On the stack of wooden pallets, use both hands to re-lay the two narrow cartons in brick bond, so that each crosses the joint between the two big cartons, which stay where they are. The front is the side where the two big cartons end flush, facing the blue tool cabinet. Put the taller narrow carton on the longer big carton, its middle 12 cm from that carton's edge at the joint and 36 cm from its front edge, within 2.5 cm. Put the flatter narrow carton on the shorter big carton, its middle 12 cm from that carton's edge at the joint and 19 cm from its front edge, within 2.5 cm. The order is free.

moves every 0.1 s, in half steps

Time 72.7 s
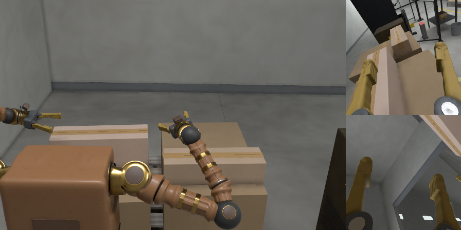C525 R499676610471519594412534466100e545710501 L372696639599511493491512401100e300654574

R502500495500500500460 L501498493500500500490
R503496496499500498460 L497498499503498501500
R501498502499500494460 L495500504507494501500
R499502512498498487460 L494502510514488502500
R497506521500496480460 L490504516521482501500
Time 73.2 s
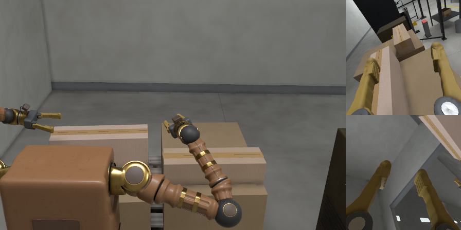C525 R499677612471521594414538465037e546709502 L371697641599512497495517402090e300654573

R494510534499494474477 L486506522529478504500
R490512545499494470500 L481508529534474506500
R487512557498494468500 L475510532537472507500
R486514564497494466500 L469512532537470509500
R485514571497492466500 L464512532536470512500
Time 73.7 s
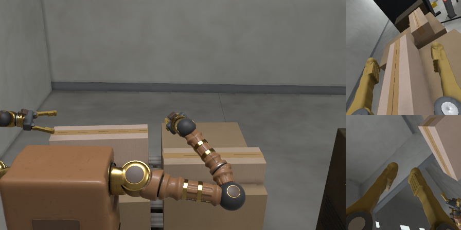C525 R497680622472528592425554461020e549699512 L367699647598514517511539409090e294656568

R485514576497492466500 L462512531537472513500
R483514581497492466500 L460512532535472514500
R482514584497490466500 L458514533536472516500
R479514587497490466500 L455512532535472517500
R480516589496490469500 L452514529534472520500
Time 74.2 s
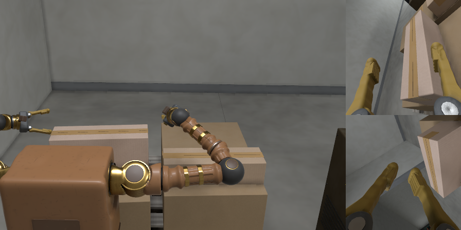C525 R492684643474538589446571455020e550686529 L358702656589516543523566428090e288660562

R480516589496490469500 L450512530532472520500
R480516589496488469500 L449512528533472522500
R481514586497488466500 L449512528531472523500
R482514584497488466500 L449512528532472525500
R482514579498486468500 L448512527530472526500
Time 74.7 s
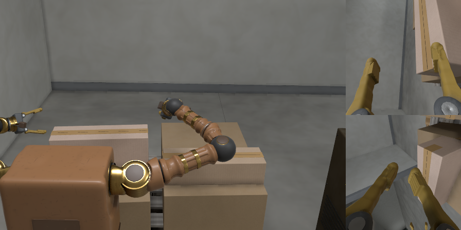C525 R488688662477546586470580449020e544674548 L347705663575517564522585451090e282667557

R482516575496486469500e447468603 L448510527529472528500
R484516569496486469500 L450508526527472529500
R484514565496486469500 L452508525525472530500
R486514555495486471500 L456506523523474529500
R488512545496486473500 L461506521520476528500
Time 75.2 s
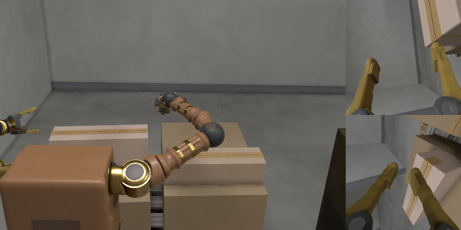C525 R484692678479554582495583444020e536668562 L337708669556518581510596472090e277678553

R492510530497488479500 L471504514517480523500
R496508520497490484500 L479504508512484516500
R497504508 L487502502507490510500
R498500501500498496500
hold
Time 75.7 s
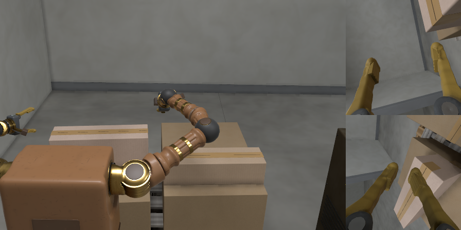C525 R483693682480557580505582443020e531666568 L333708671547518587502598479090e275688551

hold
hold
hold
hold
L502500495
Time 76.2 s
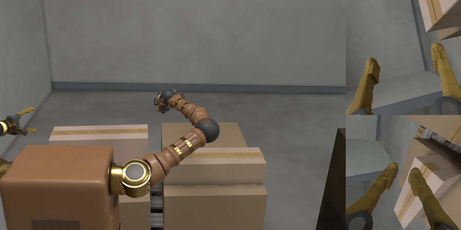C525 R483693682480557580505582443020e531667568 L333708671547518587502598479090e275688551

R498498492 L503500492
R498498490
hold
L504500494
hold
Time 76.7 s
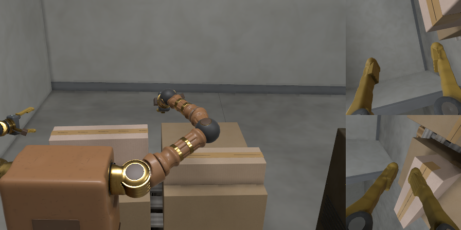C525 R483693681480557580505582443020e532666567 L333708671547518587502598479090e275688551

hold
R500502496 L502502495
R500510496e479514530 L502512495e515512533
R500524496e479528530 L502526495e515526533
R499538494e478542528 L503542496e515540533
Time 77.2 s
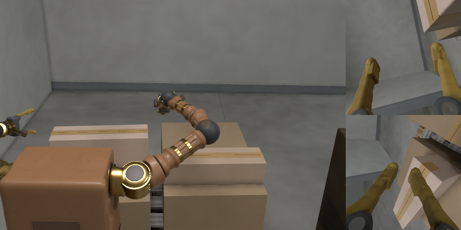C525 R483696681480557580505582443020e532668567 L333711671547518587502598479090e275690551

R499552494e480554527 L505552496e515550533
R499562494e481562529 L505564496e515560533
R500562496e481562529 L505566496e515562533
R500558496e481560529 L505562496e515556533
R498552496e481556529 L504554494e515552531
